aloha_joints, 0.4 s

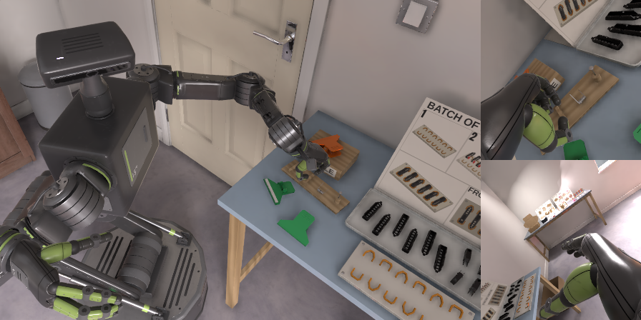R joints 120 132 -46 140 103 -71 99, 224 -405 336, 85 45 -27, 49 -87 6, 96, tips 15 -12 123, 21 106 124, 4 106 125, -13 107 122, -28 104 102. L joints 82 21 -72 91 44 -109 93, 564 100 55, 2 -3 -100, -81 -59 0, 10, tips 17 -29 106, 18 -65 108, 6 -43 74, -10 -40 66, -21 -39 60. Torso joints 252. Base. Camera 447 -649 892, -8 68 -73, 98 17 5
[1.437, 0.361, -1.260, 1.584, 0.772, -1.896, 1.627, 0.11, 0.017, -0.029, 0.106, 0.018, -0.065, 0.108, 0.006, -0.043, 0.074, -0.010, -0.040, 0.066, -0.021, -0.039, 0.060, 2.087, 2.304, -0.797, 2.447, 1.806, -1.246, 1.723, 1.00, 0.015, -0.012, 0.123, 0.021, 0.106, 0.124, 0.004, 0.106, 0.125, -0.013, 0.107, 0.122, -0.028, 0.104, 0.102, 0.252, 0.000, 0.000, 0.000]

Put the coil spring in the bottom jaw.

[1.558, 0.267, -1.439, 1.369, 0.902, -1.915, 1.834, 0.11, 0.017, -0.029, 0.106, 0.018, -0.065, 0.108, 0.006, -0.043, 0.075, -0.010, -0.040, 0.067, -0.021, -0.039, 0.060, 2.088, 2.305, -0.798, 2.448, 1.806, -1.246, 1.722, 1.00, 0.015, -0.012, 0.123, 0.021, 0.106, 0.124, 0.004, 0.106, 0.125, -0.013, 0.107, 0.122, -0.028, 0.104, 0.102, 0.252, 0.000, 0.000, 0.000]
